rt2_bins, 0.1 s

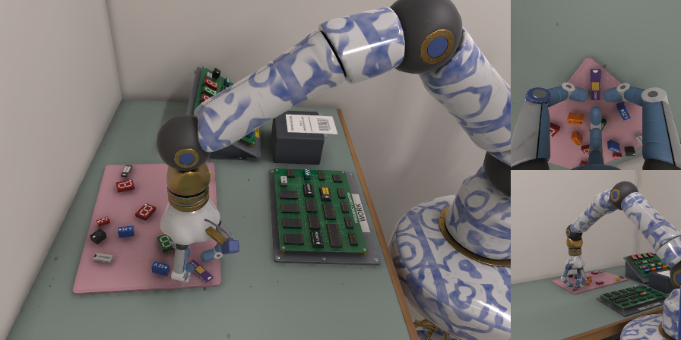R 600 91 21, -1 0 -100, 96 29 -1, 25, tips 0 -21 132, 18 11 132, -18 10 133. Base. Camera 526 540 594, -3 -78 -63, -100 0 6

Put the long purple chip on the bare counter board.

0 128 128 126 128 128 128 209 128 128 128 128 128 128 128 128 128 128 128 128
